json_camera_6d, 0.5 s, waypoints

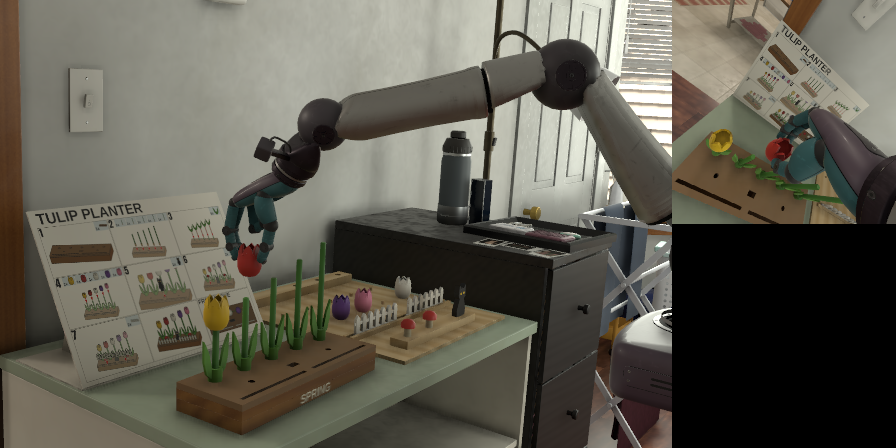R -134 45 1244, -6 99 14, -83 -13 54, 29, tips 15 24 124, 24 69 126, 6 68 125, -10 42 56, -22 41 51. Base. Camera 495, 5 -98 -17
{"arm": {"position": [-0.134, 0.045, 1.244], "rotation": [-0.553, 0.081, -0.829, -0.831, -0.128, 0.541], "gripper": 0.029, "thumb": [0.015, 0.024, 0.124], "index": [0.024, 0.069, 0.126], "middle": [0.006, 0.068, 0.125], "ring": [-0.010, 0.042, 0.056], "little": [-0.022, 0.041, 0.051]}, "base": [0.000, 0.000, 0.000]}

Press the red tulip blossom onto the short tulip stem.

{"arm": {"position": [-0.135, 0.072, 1.222], "rotation": [-0.551, 0.080, -0.831, -0.832, -0.127, 0.540], "gripper": 0.014, "thumb": [0.017, 0.048, 0.117], "index": [0.022, 0.056, 0.121], "middle": [0.006, 0.057, 0.121], "ring": [-0.010, 0.042, 0.056], "little": [-0.021, 0.040, 0.052]}, "base": [0.000, 0.000, 0.000]}
